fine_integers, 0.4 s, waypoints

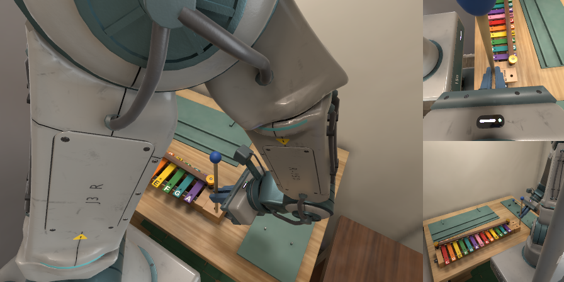R 310 -80 958, 0 71 -70, 100 0 0, 7. Camera 67 -213 1436, 58 36 -73, 53 -85 1
30989,-7956,95821,-17608,-17504,-7296,672

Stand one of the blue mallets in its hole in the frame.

31560,-7621,95308,-17458,-17396,-7511,0
